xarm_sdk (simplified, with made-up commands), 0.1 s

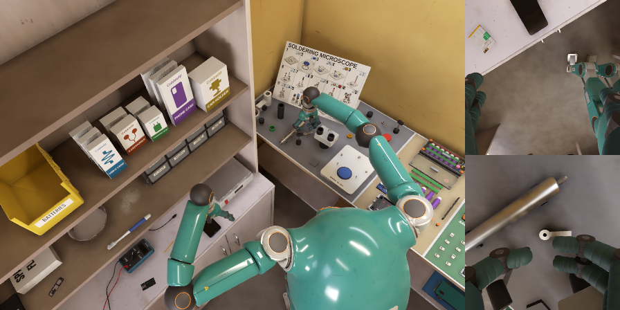R 660 -87 50, 0 1 -100, 6 -100 -1, 20, tips 0 -19 129, 12 18 130, -12 18 130. L 223 421 205, 0 0 -100, 0 -100 0, 126, tips 0 75 145, 12 -74 147, -12 -74 147. Base. Camera -253 332 1350, 55 -3 -84, -19 -98 -9
right.set_servo_cartesian([660.1, -87.0, 49.6, -179.3, 0.2, 3.6])
right.set_gripper_position(133)
right.move_thumb(0.0, -19.0, 129.5)
right.move_index(11.5, 17.9, 130.2)
right.move_middle(-11.5, 17.9, 130.3)
left.set_servo_cartesian([223.4, 420.8, 204.9, 179.9, 0.1, 0.0])
left.set_gripper_position(850)
left.move_thumb(0.0, 75.1, 145.5)
left.move_index(11.5, -74.0, 146.6)
left.move_middle(-11.5, -74.0, 146.6)
base.move(0.0, 0.0, 0.0)

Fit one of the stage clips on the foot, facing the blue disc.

right.set_servo_cartesian([660.0, -87.2, 44.8, -179.2, 0.1, 3.5])
right.move_thumb(0.0, -18.4, 129.6)
right.move_index(11.5, 18.0, 130.2)
right.move_middle(-11.5, 18.6, 130.5)
left.set_servo_cartesian([223.3, 420.9, 204.9, 179.9, 0.1, 0.0])
base.move(0.0, 0.1, 0.0)
